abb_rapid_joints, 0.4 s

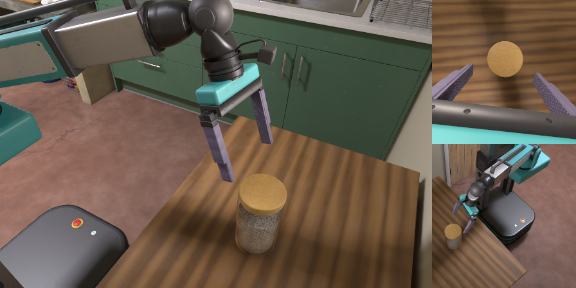R joints 73 105 151 -10 -87 -156, 214 -714 1023, -7 -35 -93, -99 16 2, 128. Torso joints 578. Camera -217 -876 1451, 66 36 -66, 48 -88 0
MoveAbsJ [73.5,105.2,150.6,-9.8,-86.6,-155.6], vmax, fine, tool0;
g_MoveTo 128.0;
Set_torso [577.6];

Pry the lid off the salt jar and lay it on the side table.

MoveAbsJ [74.9,102.4,165.0,-9.4,-83.4,-153.7], vmax, fine, tool0;
